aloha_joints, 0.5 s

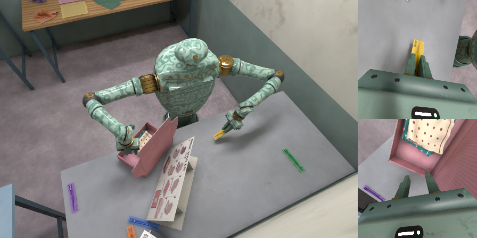R joints 146 85 -128 117 -123 117 -173, 396 -430 983, 0 -1 -100, 25 97 -1, 39. L joints 97 61 -96 131 111 -68 -2, 390 148 910, 2 -46 -89, -100 -5 0, 12. Torso joints 265. Base. Camera 922 -348 2039, -52 18 -84, 32 95 1
[1.687, 1.073, -1.674, 2.284, 1.929, -1.192, -0.028, 0.11, 2.551, 1.485, -2.241, 2.044, -2.153, 2.034, -3.025, 0.35, 0.265, 0.000, 0.000, 0.000]

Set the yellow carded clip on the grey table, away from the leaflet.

[1.615, 1.248, -1.670, 2.235, 1.988, -1.189, -0.287, 0.09, 2.550, 1.484, -2.241, 2.044, -2.153, 2.033, -3.025, 0.35, 0.265, 0.000, 0.000, 0.000]
